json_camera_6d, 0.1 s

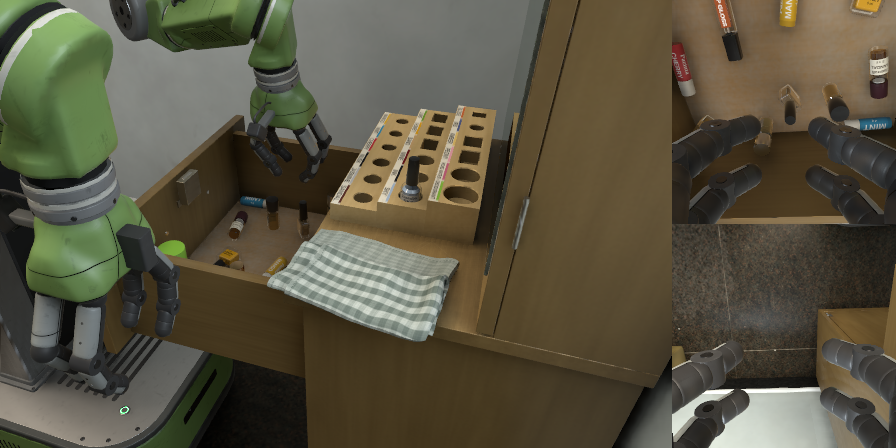R -188 107 468, -1 82 58, 30 -54 78, 50, tips 18 -33 147, 18 33 147, -18 33 147, -18 -33 147. L -64 -94 834, 9 67 73, -92 -22 32, 30, tips 18 23 146, 18 -23 147, -18 -23 147, -18 23 147. Base. Camera 564, 1 -82 -57
{"right": {"position": [-0.188, 0.107, 0.468], "rotation": [-0.952, -0.185, 0.243, 0.305, -0.545, 0.781], "gripper": 0.050, "thumb": [0.018, -0.033, 0.147], "index": [0.018, 0.033, 0.147], "middle": [-0.018, 0.033, 0.147], "ring": [-0.018, -0.033, 0.147]}, "left": {"position": [-0.064, -0.094, 0.834], "rotation": [-0.383, 0.704, -0.597, -0.919, -0.225, 0.325], "gripper": 0.030, "thumb": [0.018, 0.023, 0.146], "index": [0.018, -0.023, 0.147], "middle": [-0.018, -0.023, 0.147], "ring": [-0.018, 0.023, 0.147]}, "base": [0.000, 0.000, 0.000]}

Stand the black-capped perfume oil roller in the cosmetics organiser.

{"right": {"position": [-0.187, 0.107, 0.467], "rotation": [-0.952, -0.185, 0.243, 0.305, -0.545, 0.781], "gripper": 0.050, "thumb": [0.018, -0.034, 0.146], "index": [0.018, 0.033, 0.147], "middle": [-0.018, 0.033, 0.147], "ring": [-0.018, -0.033, 0.147]}, "left": {"position": [-0.089, -0.081, 0.882], "rotation": [-0.320, 0.730, -0.603, -0.944, -0.196, 0.265], "gripper": 0.030, "thumb": [0.018, 0.023, 0.146], "index": [0.018, -0.023, 0.147], "middle": [-0.018, -0.023, 0.147], "ring": [-0.018, 0.024, 0.147]}, "base": [0.000, 0.000, 0.000]}
